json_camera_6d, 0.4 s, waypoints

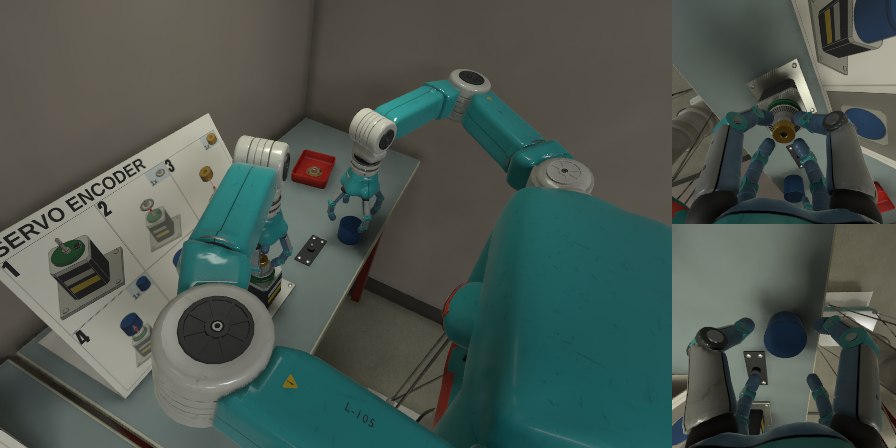R 40 -25 849, -14 71 69, 33 69 -65, 85, tips 0 -49 123, 49 0 123, 0 49 123, -49 0 123. L -136 63 673, -14 71 69, -98 -17 -3, 34, tips 0 24 123, 24 0 123, 0 -24 123, -24 0 123. Base. Camera 644, 14 -71 -69
{"right": {"position": [0.040, -0.025, 0.849], "rotation": [0.935, -0.135, 0.328, 0.327, 0.690, -0.646], "gripper": 0.085, "thumb": [0.000, -0.049, 0.123], "index": [0.049, 0.000, 0.123], "middle": [0.000, 0.049, 0.123], "ring": [-0.049, 0.000, 0.123]}, "left": {"position": [-0.136, 0.063, 0.673], "rotation": [-0.101, 0.685, -0.722, -0.984, -0.173, -0.027], "gripper": 0.034, "thumb": [0.000, 0.024, 0.123], "index": [0.024, 0.000, 0.123], "middle": [0.000, -0.024, 0.123], "ring": [-0.024, 0.000, 0.123]}, "base": [0.000, 0.000, 0.000]}

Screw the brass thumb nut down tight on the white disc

{"right": {"position": [0.040, -0.025, 0.849], "rotation": [0.935, -0.135, 0.328, 0.327, 0.690, -0.646], "gripper": 0.085, "thumb": [0.000, -0.049, 0.123], "index": [0.050, 0.000, 0.123], "middle": [0.000, 0.050, 0.123], "ring": [-0.050, 0.000, 0.123]}, "left": {"position": [-0.137, 0.064, 0.672], "rotation": [0.737, 0.541, -0.404, -0.660, 0.452, -0.599], "gripper": 0.035, "thumb": [0.000, 0.024, 0.123], "index": [0.024, 0.000, 0.123], "middle": [0.000, -0.024, 0.123], "ring": [-0.024, 0.000, 0.123]}, "base": [0.000, 0.000, 0.000]}
